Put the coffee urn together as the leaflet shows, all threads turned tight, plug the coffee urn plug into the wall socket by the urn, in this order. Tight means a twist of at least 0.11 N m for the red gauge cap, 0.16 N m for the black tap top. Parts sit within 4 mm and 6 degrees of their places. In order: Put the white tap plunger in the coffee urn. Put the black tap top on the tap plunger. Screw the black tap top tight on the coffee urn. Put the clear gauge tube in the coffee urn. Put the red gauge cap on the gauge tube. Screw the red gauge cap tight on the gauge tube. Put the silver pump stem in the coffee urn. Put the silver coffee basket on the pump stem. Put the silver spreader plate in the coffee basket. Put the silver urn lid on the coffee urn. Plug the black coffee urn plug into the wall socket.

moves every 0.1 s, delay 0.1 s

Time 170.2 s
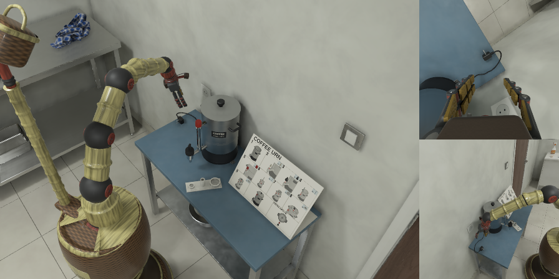C546 R462841656524595521478485596075e412730550

R489548509492473494500
R493545506494478495500
R496536502496485497500
R498524500498491498500
R500510499
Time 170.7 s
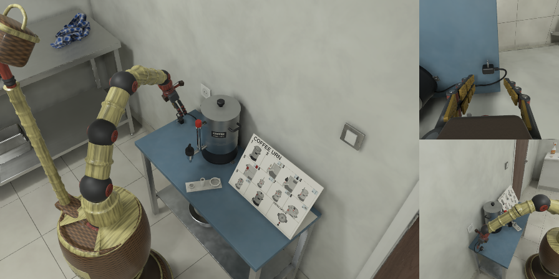C546 R458865660525595518441500581075e412742561

hold
hold
R501498498500500500500
R500500498
R499508498500502500500
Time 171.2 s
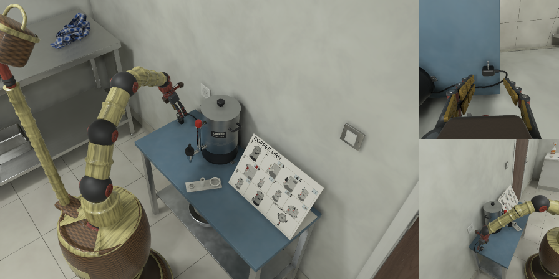C546 R458867660525595518440500580075e412743562

R498517497500504500487
R498522497
R499519498
R500510498501501500500
hold
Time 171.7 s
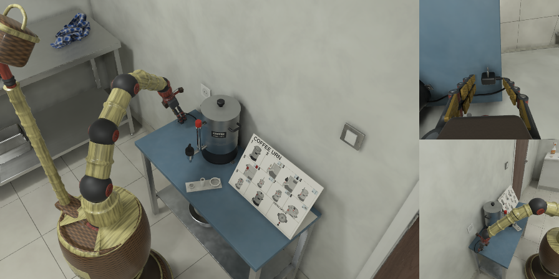C546 R457876659526595517443501582067e413748565

hold
R500497499500500500460
R500498499500500500460
R500498499500500500460
R500498498500500500460
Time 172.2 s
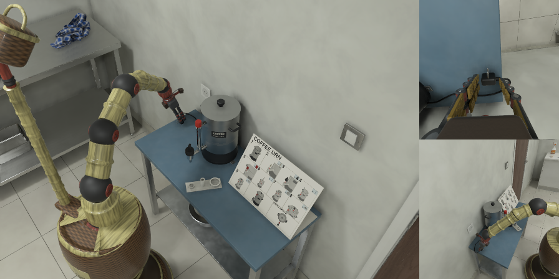C546 R457876659526595517443500582048e413748565

R500498499500500500460
R500498499500500500490
R500498499500499500490
R501498498500499500490
hold
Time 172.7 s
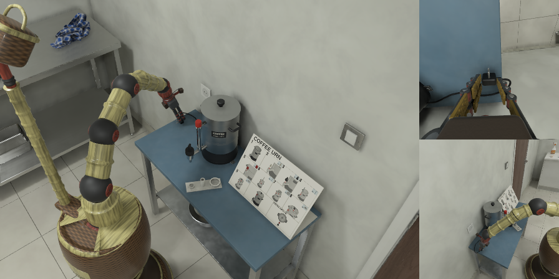C546 R457876659526595517443501582039e413748565

R500498499
hold
R500498499
hold
hold
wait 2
